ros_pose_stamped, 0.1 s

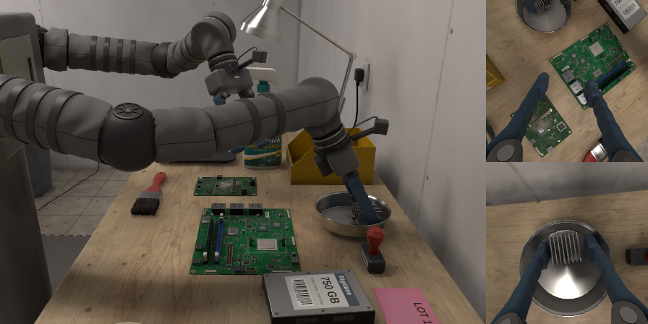R 805 -247 37, 47 -2 -88, -4 -100 0, 60. L 587 -120 146, 26 -44 -86, -77 -63 8, 62. Camera 476 -988 440, 10 93 -36, 99 -11 0
right_pose: {position: {x: 0.8049, y: -0.2468, z: 0.0367}, orientation: {x: 0.970, y: -0.021, z: 0.244, w: 0.004}}
right_gripper: {position: 0.0597}
left_pose: {position: {x: 0.5866, y: -0.1205, z: 0.1459}, orientation: {x: 0.875, y: -0.405, z: 0.221, w: 0.150}}
left_gripper: {position: 0.0625}

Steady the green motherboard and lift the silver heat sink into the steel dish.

right_pose: {position: {x: 0.8048, y: -0.2466, z: 0.0370}, orientation: {x: 0.969, y: -0.021, z: 0.244, w: 0.004}}
right_gripper: {position: 0.0197}
left_pose: {position: {x: 0.5866, y: -0.1204, z: 0.1458}, orientation: {x: 0.875, y: -0.405, z: 0.220, w: 0.150}}
